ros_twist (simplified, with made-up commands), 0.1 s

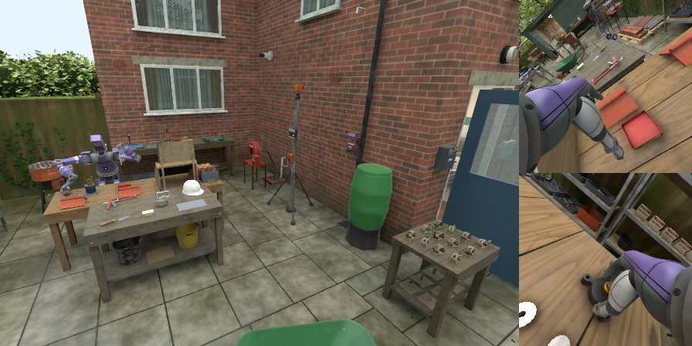R 478 -401 778, 2 0 -100, 22 -97 1, 49, tips 15 13 125, 24 77 126, 7 77 125, -10 43 56. L 499 253 1099, 0 0 -100, -100 0 0, 72, tips 15 12 123, 15 -106 124, 6 -44 74, -10 -40 66. Base. Camera 4045 544 2097, -85 40 -34, 42 91 1

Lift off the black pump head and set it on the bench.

right_twist: {linear: {x: 0.000, y: 0.000, z: 0.000}, angular: {x: 0.00, y: 0.00, z: 0.00}}
right_gripper: {position: 0.034}
right_thumb: {thumb_x: -0.008, thumb_y: -0.095, thumb_z: 0.021}
right_index: {index_x: 0.004, index_y: 0.054, index_z: 0.007}
right_middle: {middle_x: 0.003, middle_y: 0.056, middle_z: 0.021}
right_ring: {ring_x: 0.000, ring_y: 0.000, ring_z: 0.000}
left_twist: {linear: {x: 0.000, y: 0.000, z: 0.000}, angular: {x: 0.00, y: 0.00, z: 0.00}}
left_gripper: {position: 0.072}
left_thumb: {thumb_x: 0.000, thumb_y: 0.000, thumb_z: 0.000}
left_index: {index_x: 0.000, index_y: 0.000, index_z: 0.000}
left_middle: {middle_x: 0.000, middle_y: 0.000, middle_z: 0.000}
left_ring: {ring_x: 0.000, ring_y: 0.000, ring_z: 0.000}
cmd_vel: {linear: {x: 0.000, y: 0.000}, angular: {z: 0.00}}
